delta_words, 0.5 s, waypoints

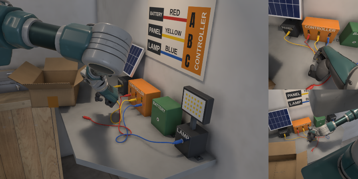R -124 434 886, -37 83 41, 91 24 33, 10, tips 17 29 106, 17 65 108, 6 43 74, -10 40 66, -22 39 60. Base. Camera 1410, 1 38 92, 100 -3 0

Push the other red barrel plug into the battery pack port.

R left 32 down 10 near 37 tipaway 6 ccw 31 tipright 8 open 1t500500500i500500499m500500500r500500500l500500500 B500500500
